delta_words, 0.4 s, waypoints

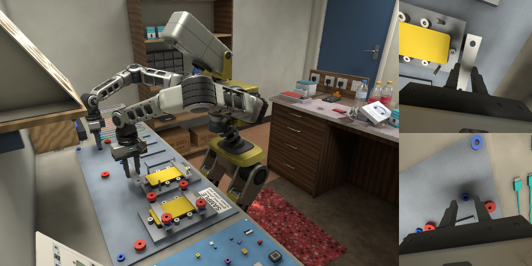R -502 527 1084, 0 100 0, -36 0 93, 37. L -253 490 754, -1 100 0, -84 -1 -54, 25. Base. Camera 1425, -1 42 91, 100 3 0

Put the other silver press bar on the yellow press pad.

R right 0 tipaway 0 L right 65 up 3 away 20 cw 2 close 10 B500500500
